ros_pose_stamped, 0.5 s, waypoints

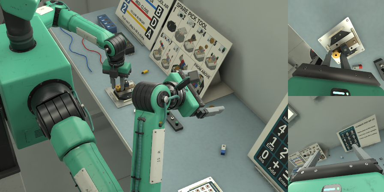R 434 -425 1360, 90 18 -40, 4 -94 -34, 110. L 433 209 936, 0 0 -100, 71 -71 -1, 28. Base. Camera -122 -1189 2125, 33 69 -64, 89 -45 -2
right_pose: {position: {x: 0.4345, y: -0.4249, z: 1.3596}, orientation: {x: -0.834, y: 0.075, z: -0.524, w: 0.154}}
right_gripper: {position: 0.1100}
left_pose: {position: {x: 0.4325, y: 0.2089, z: 0.9361}, orientation: {x: -0.924, y: -0.383, z: 0.001, w: 0.003}}
left_gripper: {position: 0.0282}
base: {forward: 0.0000, left: 0.0000, turn_left: 0.000}

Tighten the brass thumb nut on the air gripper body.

right_pose: {position: {x: 0.4343, y: -0.4249, z: 1.3596}, orientation: {x: -0.834, y: 0.075, z: -0.525, w: 0.154}}
left_pose: {position: {x: 0.4322, y: 0.2086, z: 0.9355}, orientation: {x: -0.924, y: -0.382, z: 0.001, w: 0.004}}
left_gripper: {position: 0.0002}
